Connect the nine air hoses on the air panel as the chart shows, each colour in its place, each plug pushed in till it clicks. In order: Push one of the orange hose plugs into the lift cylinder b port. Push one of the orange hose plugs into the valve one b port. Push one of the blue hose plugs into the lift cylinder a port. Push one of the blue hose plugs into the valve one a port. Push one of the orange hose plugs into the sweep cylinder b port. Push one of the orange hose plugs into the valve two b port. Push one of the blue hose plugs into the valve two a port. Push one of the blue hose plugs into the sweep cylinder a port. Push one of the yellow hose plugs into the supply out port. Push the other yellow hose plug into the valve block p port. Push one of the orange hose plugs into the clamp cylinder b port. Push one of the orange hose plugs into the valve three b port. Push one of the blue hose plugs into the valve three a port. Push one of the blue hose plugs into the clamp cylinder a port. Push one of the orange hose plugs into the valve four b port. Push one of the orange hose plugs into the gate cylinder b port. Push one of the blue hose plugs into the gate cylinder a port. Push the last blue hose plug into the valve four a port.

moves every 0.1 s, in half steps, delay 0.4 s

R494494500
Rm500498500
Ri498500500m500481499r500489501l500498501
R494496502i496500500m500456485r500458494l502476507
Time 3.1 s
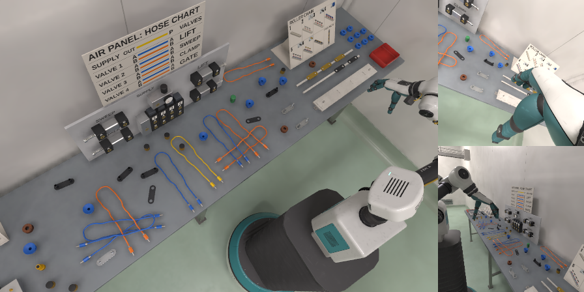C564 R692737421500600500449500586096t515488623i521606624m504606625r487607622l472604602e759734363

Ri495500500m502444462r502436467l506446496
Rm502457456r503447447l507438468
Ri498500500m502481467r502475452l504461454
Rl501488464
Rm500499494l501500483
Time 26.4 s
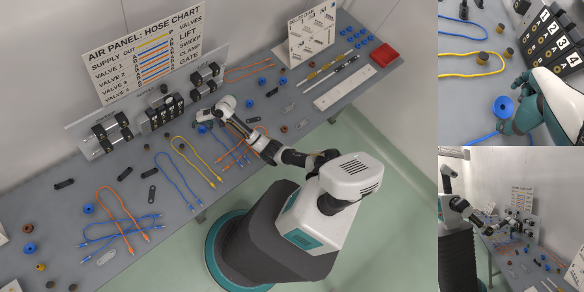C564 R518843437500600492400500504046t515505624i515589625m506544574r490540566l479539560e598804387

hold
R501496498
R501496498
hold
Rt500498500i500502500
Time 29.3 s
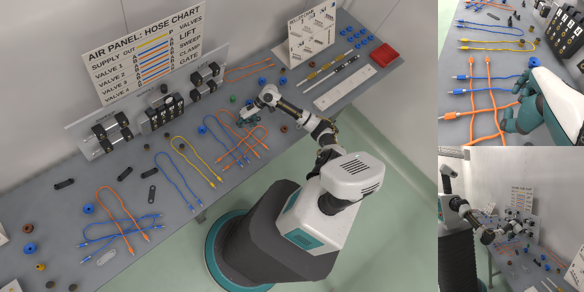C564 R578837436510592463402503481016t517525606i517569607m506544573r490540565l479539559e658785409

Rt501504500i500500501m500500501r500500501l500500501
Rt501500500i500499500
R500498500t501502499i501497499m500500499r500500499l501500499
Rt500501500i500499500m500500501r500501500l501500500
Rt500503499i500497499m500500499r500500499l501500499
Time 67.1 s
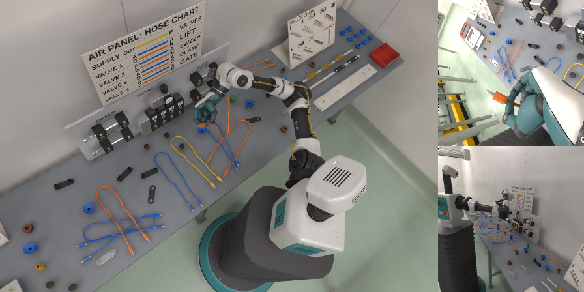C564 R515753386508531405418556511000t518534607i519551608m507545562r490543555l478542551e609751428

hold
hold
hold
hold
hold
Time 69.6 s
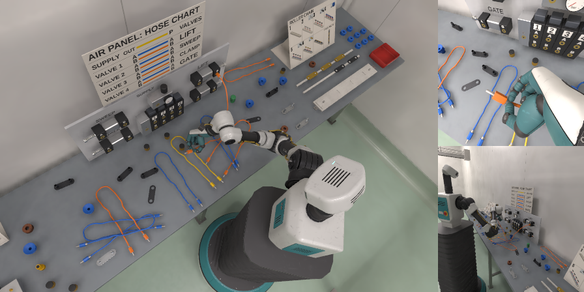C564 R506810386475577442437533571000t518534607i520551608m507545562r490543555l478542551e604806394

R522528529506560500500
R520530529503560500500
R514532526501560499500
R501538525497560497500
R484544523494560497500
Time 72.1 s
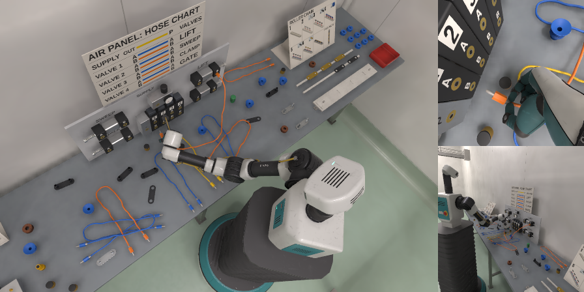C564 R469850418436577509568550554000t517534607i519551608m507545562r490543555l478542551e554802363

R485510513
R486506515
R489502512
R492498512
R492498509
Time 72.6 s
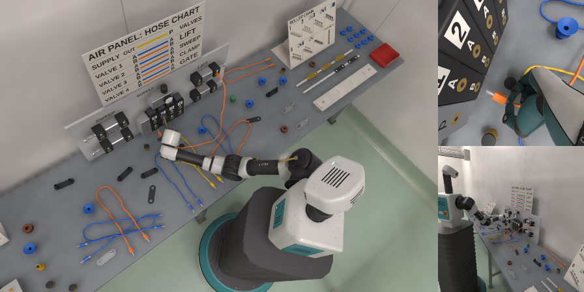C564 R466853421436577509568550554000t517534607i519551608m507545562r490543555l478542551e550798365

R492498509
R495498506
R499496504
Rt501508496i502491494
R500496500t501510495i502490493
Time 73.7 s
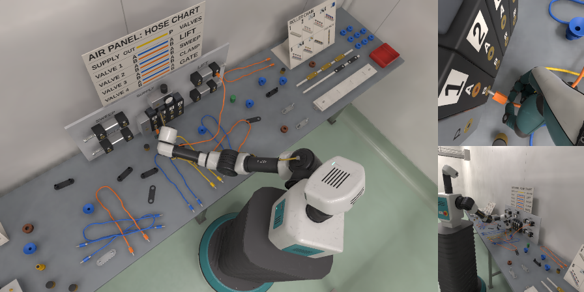C564 R463853425437577509568550554000t517534607i519551608m507545562r490543555l478542551e545792367

R508478512
R502484513
R496490513
R493490510
R493490510501502501500
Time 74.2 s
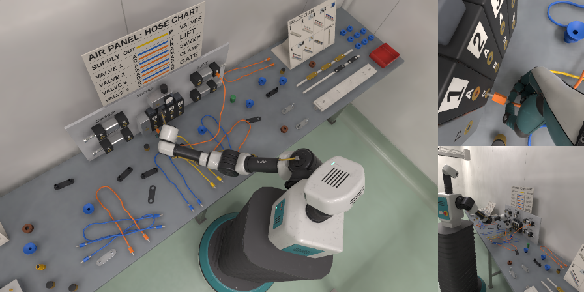C564 R465851426437577509568550554000t517534607i519551608m507545562r490543555l478542551e547794368

R491490516
R489490517
R488490519
R491492516
hold
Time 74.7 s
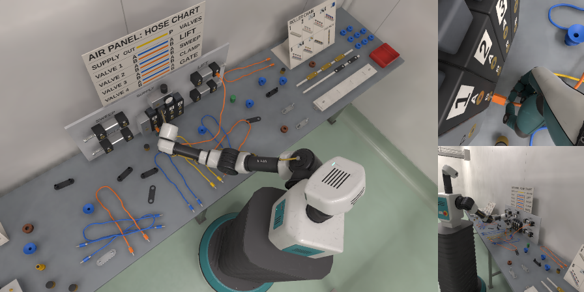C564 R464851427437577509568550553000t516534607i519551608m507545562r490543555l478542551e545792369

R496492507
R499492504
R501492501
R503492497
hold
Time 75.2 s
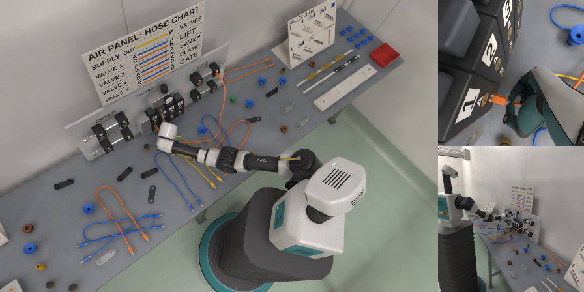C564 R463851428437577509568550553000t516534607i519551608m507545562r490543555l478542551e544790369

R503494497
hold
hold
Rt503513492i503488490m500500501r500500501l500500501
Rt502506497i501498495m500498504r500499502l500500503
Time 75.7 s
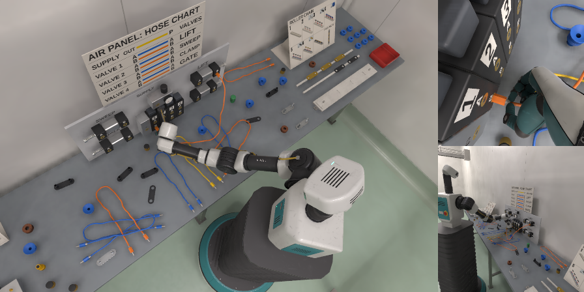C564 R463851428436577510568550553000t516534607i519551609m507545562r490543555l478542551e545791369

Rt501498500i499510499m500497507r500498506l501498506
Rt501495500i498514500m499499510r500498509l501497507
R504496498t501493500i498514500l501498506
Ri499507501l500498504
Rt501498500i500502500m500500502r500500502l500500502
Rr500500502
R507488495t500501500i500499500m500500501
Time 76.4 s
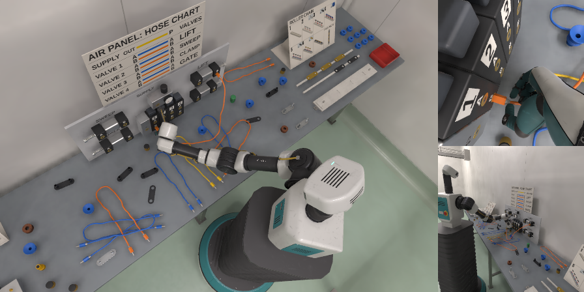C564 R464850428436576510568550553010t517529607i518565607m506543573r490541565l479539559e546791369

R520474494
R533464487500496500500
R546462477499492501500
R546466471499480504500
R536470476499462507500r500500499
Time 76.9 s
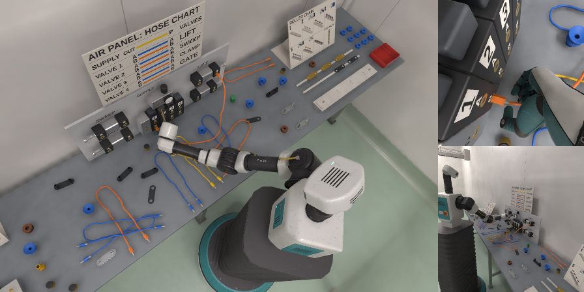C564 R465849428436577510568550553011t518528607i518565608m506543574r490541567l479539560e547794369

R525474485498448509500
R521476489499440510500
R519476488500440511500
R521478486502438513500
R521480486503438511500
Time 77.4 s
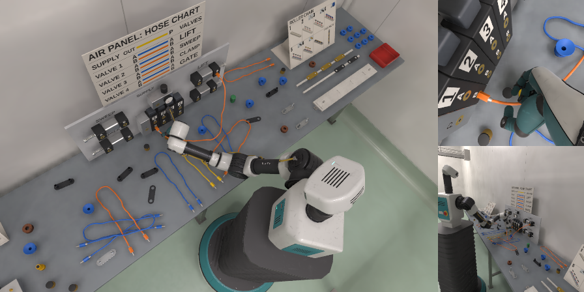C564 R474841423433574491550553568010t517529607i518565608m506543574r490541566l479539560e562805370

R522484485503438511500
R523488484503440511500
R528492482503440511500
R530496482503438511500
R532496480503438511500
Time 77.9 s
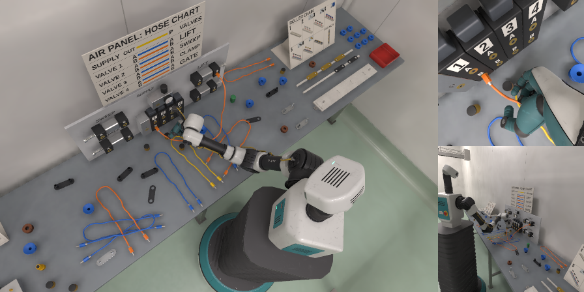C564 R478837419438569462510554583010t517529607i518565608m506543574r490541566l479539560e577809379

R535496480502438513500
R536496479502440513500
R539498479503440514500
R540496477505440515500
R543496477503440517500
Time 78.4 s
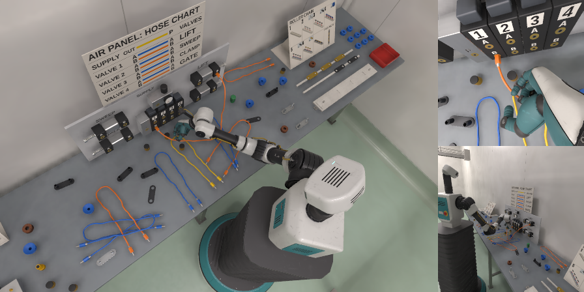C564 R486837414457565437463551578010t517529607i518565608m506543574r490541566l479539560e590807391

R544496478503440517500
R547496478502440518500
R549494477504440520500
R549494477504442520500
R550492478505442521500
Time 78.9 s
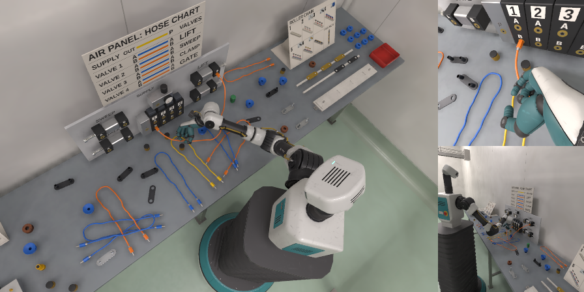C564 R498837408487564424421540547010t517529607i518565608m506543574r490541566l479539560e598801401

R550492478505442521500
R551492477505442524500
R551494477505442524500
R550494478505446521500
R546494480505450518500
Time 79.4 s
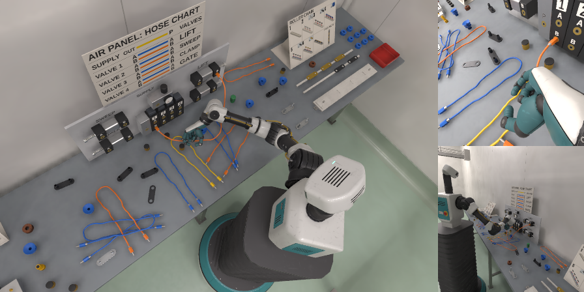C564 R511836403513566426403524505010t517529607i518565608m506543574r490541566l479539560e602795406

R540496480503456517500
R529496486503468511500
R515498492502484507500
hold
R500498497500500500500
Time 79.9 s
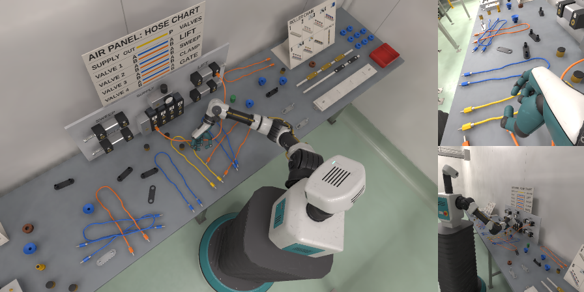C564 R522836399530573438407508465010t517529607i518565608m506543574r490541566l479539560e603793408

hold
R500496497 B500500499
B500500489
B499501472
B499501455
B499501449
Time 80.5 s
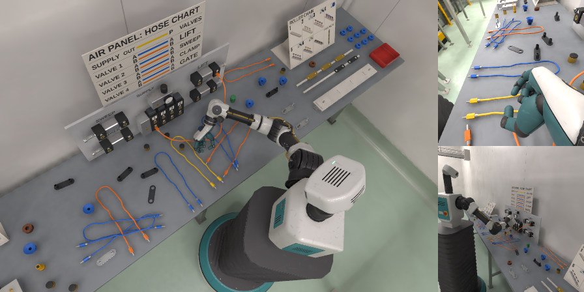C564 R523836399531573439408507462010t517529607i518565608m506543574r490541566l479539560e604793408

B499501452
B499501467
B499500485
hold
hold
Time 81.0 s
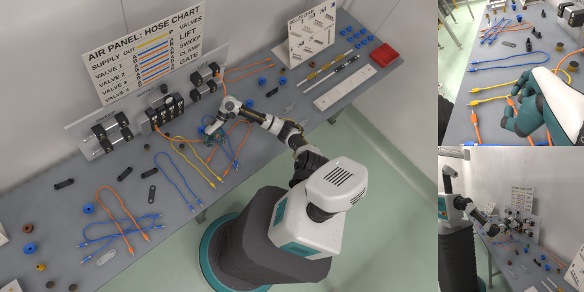C564 R538835408522573436403507475010t517529607i518565608m506543574r490541566l479539560e619793406

hold
hold
hold
R508504491503490502500
R514512485508480505500
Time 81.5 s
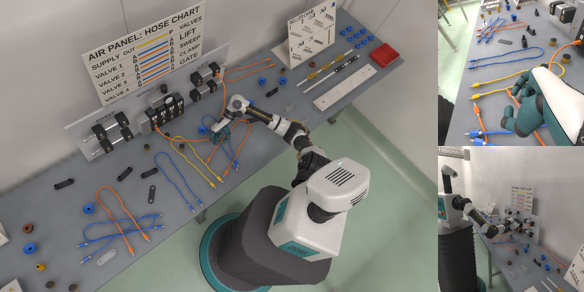C564 R541836409520573435403507478010t517529607i518565608m506543574r490541566l479539560e622793405

R520520480511468509500
R524522475512460510500
R527526473513454513500
R530530472513450513500
R531530475513450513500
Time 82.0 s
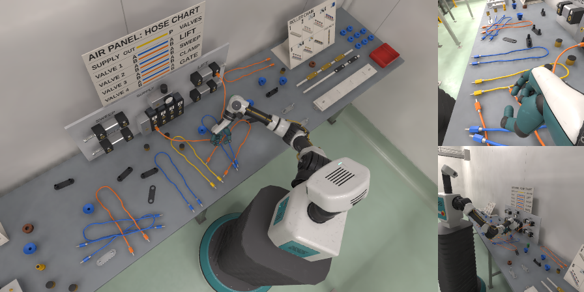C564 R544839407526577442407505464010t517529607i518565608m506543574r490541566l479539560e621795404

R529530474513450513500
R524526478511454512500
R520524480510458511500
R517518485508466510500
R512512489506474509500
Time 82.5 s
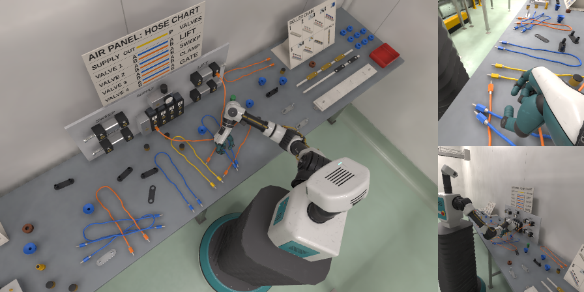C564 R551846403535585461425501434010t517529607i518565608m506543574r490541566l479539560e618800399

R507506493504484505500
hold
R499498497500498500500
hold
hold
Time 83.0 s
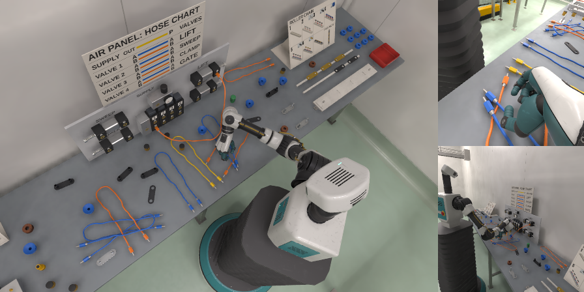C564 R555851400537590476445500416010t517529607i518565608m506543574r490541566l479539560e616804394

R503504499500510500500t500502499i500498499l500500499
R504510498500520500500t501505498i501495498m500500498r500500498l500500498
R507514500500530500500t500502499i500498499m500501500r500499500l500500499
R506516499500534500500t501504499i501496499m500500498r500500498l501500498
R507518500500536500500t500498501i500501501m500500502r500500501l500500501
R507520497500538500500
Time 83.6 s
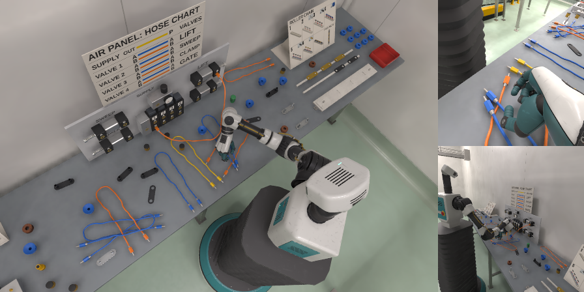C564 R555852400536590475443500418009t518530606i518565608m506543574r490541566l479539560e618804394

R507518497500536500500i499502501
R505518496502532501500
R505522496502520501500
R503526495500510500500
R501526496
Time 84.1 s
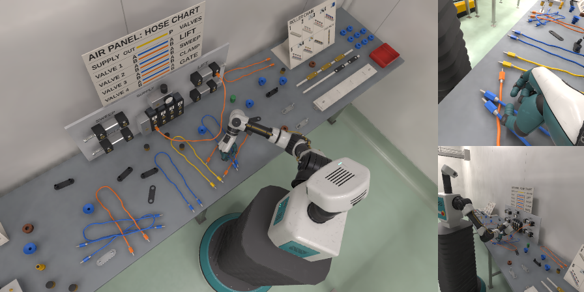C564 R557857400527590465420500440007t518531606i518563608m506543574r490540566l478539559e630800396

R498520496
R499512497
Rt498500501
hold
Rt497500502
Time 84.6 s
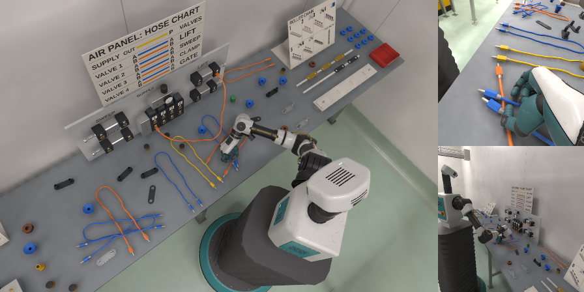C564 R557862399523590462415500448008t519530606i518563608m506543575r490540566l478539560e632801394

Rt497499502
Rt498499501i501495500
hold
hold
Ri500495500
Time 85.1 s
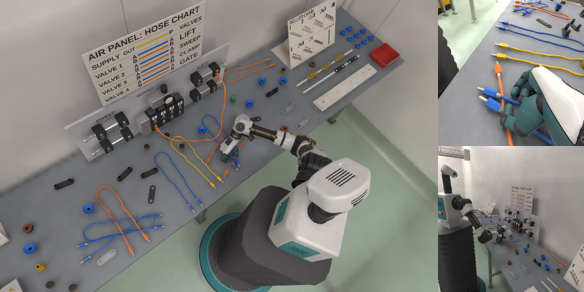C564 R557863399524590463415501448007t519531605i518563608m506543575r490540566l478539560e632801394

Ri500495500
Ri500495500
Ri501495500
Ri501495499
Ri501495499
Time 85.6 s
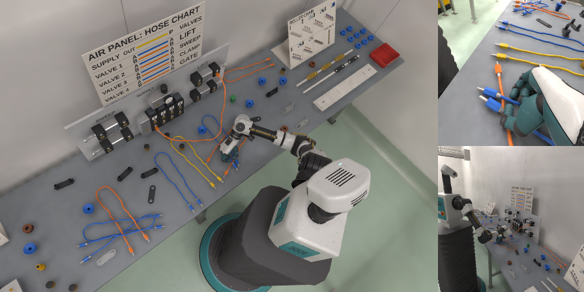C564 R557863399524590463415501448004t519531605i518557608m506543575r490540566l478539560e632801394

Ri500495499
Rt499502501i500498499m500500499
Rt499508498i501494495m500500497r500500498l501500498
Rt500514495i503489492r500500497
Rt500513495i502488491m500500497l501501497
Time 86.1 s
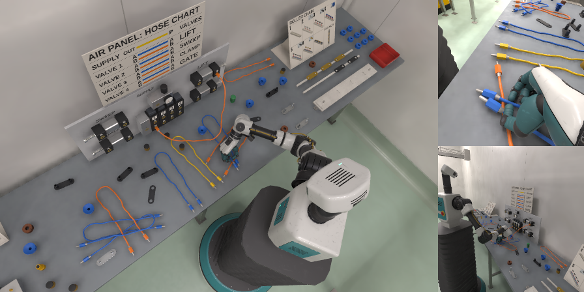C564 R557863399524590463415501448001t519531605i520550608m506543574r490540566l478539560e632801394

Rt500513494i501487491m500500497r500500497
Rm500500497r500500497l501500498
R498502496i503486490m500500497l500500498
R498496496t500513493m500500497r500500497l500500498
R499488494m500500497l500500498
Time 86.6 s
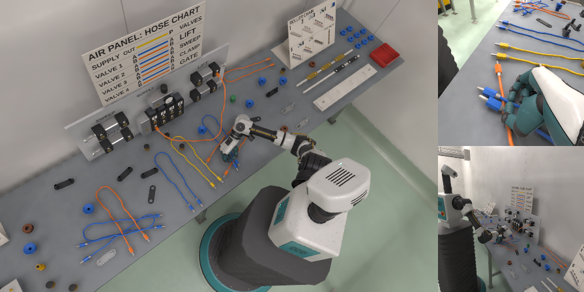C564 R557863399524590463415501448000t519535606i520550607m506543571r490540563l479540557e632801394

R499486487m500500497r500501497l500501498
R499486480m500500497l500501498
R497488472t500512494i503487491l500501498
R497492467m500501498r499501498l500501498
R498498470i503487490
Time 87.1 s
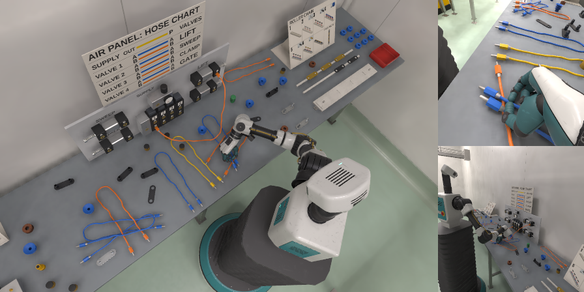C564 R557861399523590463415500448000t519535606i519550608m506543566r491540559l479540554e633801395

R498502477t500513493i503486490r499501499
Rm500501499r500502499
Ri503486489
Rt500514492
hold
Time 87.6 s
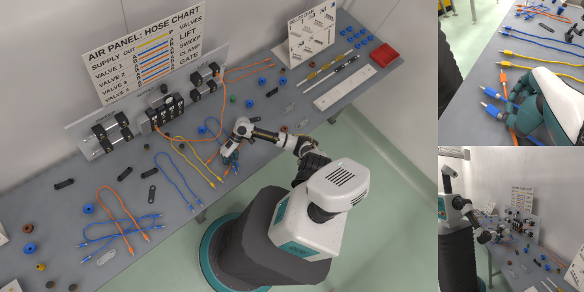C564 R557861393523590463415500448000t519535606i519550608m506544563r490542556l478542551e635802392

hold
hold
Rt500513493i503488490m500500501r500500501l500500501
Rt500506496i501499495m500499505r500498504l501498502
Rt499497499i499511498m500499509r500498507l501498505
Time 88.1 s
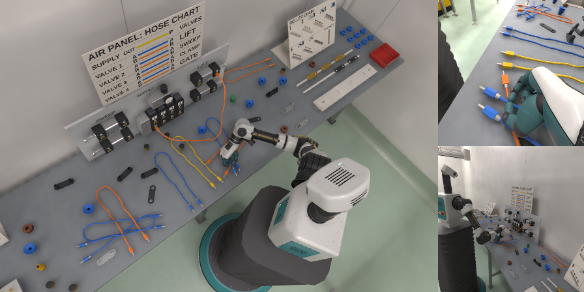C564 R557861392523590462415500448000t519535606i519550608m506545562r490543556l478542551e635802392

Rt499494501i498515500m500499509r500498508l501498507
Rt498492502i497514501m500499507r500499506
Rt499495501i498508501m500500502r500499503
Ri500502500m500500502r500500502l500500502
Ri500499500r500500501
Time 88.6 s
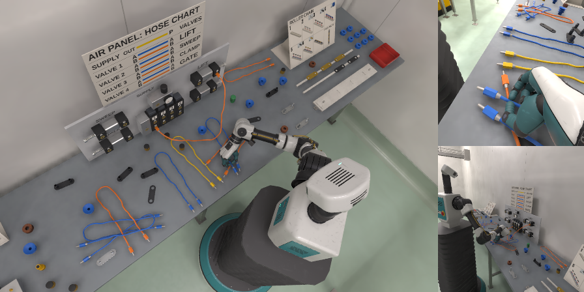C564 R557861392523590463415500447006t518532606i518561607m506544571r490541563l479539557e635802392

hold
hold
R499492497
R499480497
R499470497
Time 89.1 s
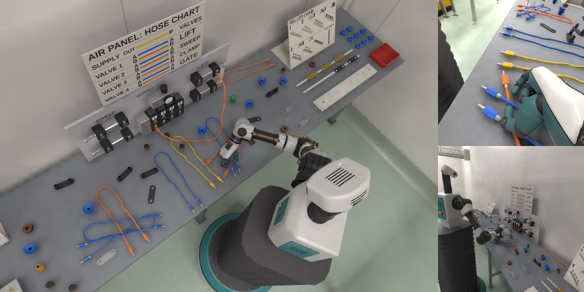C564 R557861392523590463415500447011t517528606i517565608m506544574r490540566l479539560e635802392

R498464499
R498470499
R498480499
R499492497
hold
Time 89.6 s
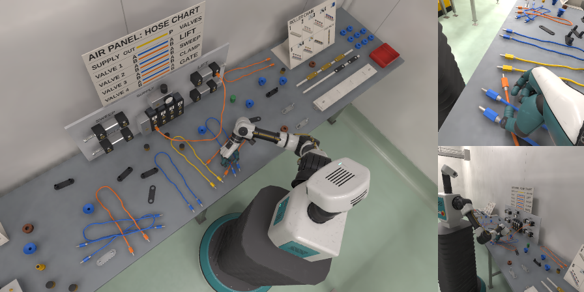C564 R557856392523590463415500447011t517528606i517565608m506544574r490540566l479539560e637799395

hold
R510492511500510500500
R521486523499520502500t501503499i501496499m500500499r500500499l500500499
R530482534502530501500t500501500i500499500m499500500r500499500l501500500
R530482534500532500500t501505498i501496498m500500499r500500499l500500499
R526486526500530500500t500500501i500501500m500500501r500500501l500500501
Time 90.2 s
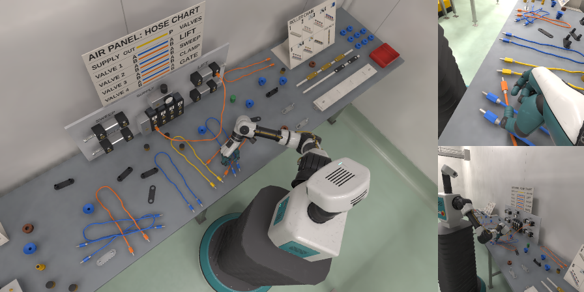C564 R557854392523590462415500448011t517528606i517565608m506544574r490540566l479539560e639797397

R519490519500524500500
R508496510500514500500
R502498504
hold
hold
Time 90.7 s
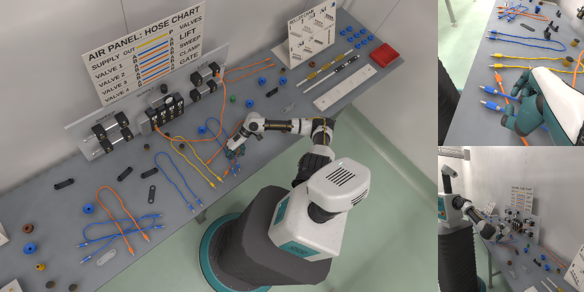C564 R563851400514590458405500469007t518531606i518563607m506543574r490540566l479539559e649774409

hold
R499510490503498499500
R501524479506494502500
R503536473508492503500
R504536476508492503500
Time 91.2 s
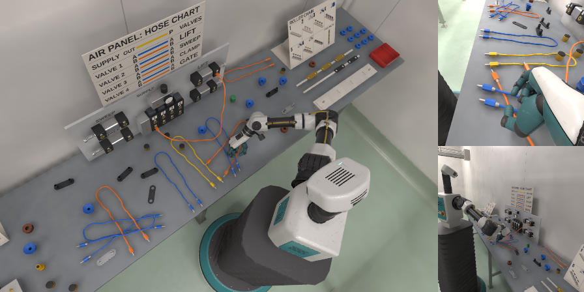C564 R564851401512590458404500473009t518530607i518564607m506543574r490540566l479539560e649772410

R502536482506494502500
R500532488
R499526494
R499520497
hold
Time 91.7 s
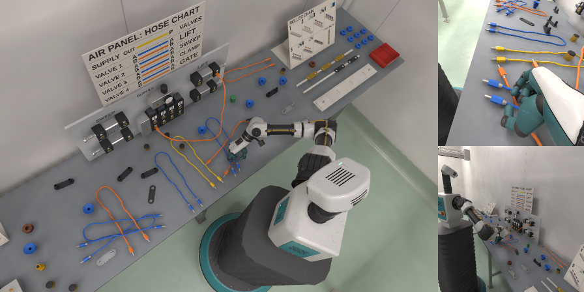C564 R565859396512592463405500468009t518530607i518564607m506543574r490540566l479539560e651783402

Ri499500501
R501506498i499500502
hold
hold
R502476501i499501502
